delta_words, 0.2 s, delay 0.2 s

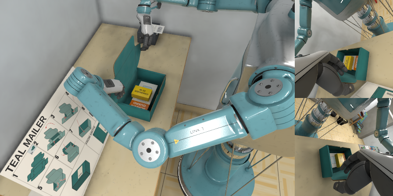R -21 671 843, -27 96 -4, 27 3 -96, 36, tips 15 21 125, 21 72 125, 4 73 126. L -134 672 522, -17 96 21, -82 -1 -58, 36, tips 15 -21 125, 21 -72 126, 4 -73 125. Base. Camera 1630, 0 79 62, 100 0 0

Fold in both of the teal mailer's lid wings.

R left 8 down 5 away 7 tipnear 1 ccw 4 tipright 5t500500500i500500500m500500500 L left 12 down 4 tipnear 3 cw 4 tipright 4t500499500i500500500m500500500 B500500500
